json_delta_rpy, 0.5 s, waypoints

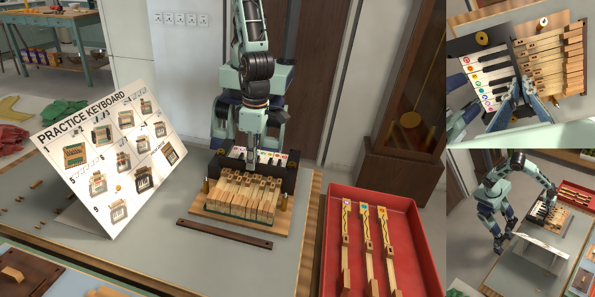R 482 148 103, 0 1 -100, 100 4 0, 9. Base. Camera 1144 308 579, -79 -30 -54, -35 94 0

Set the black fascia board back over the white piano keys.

{"arm": {"position": {"x": -0.3, "y": 0.9, "z": 0.0}, "rotation": {"roll": 0.1, "pitch": 0.1, "yaw": 0.0}, "grip": 0.20}}
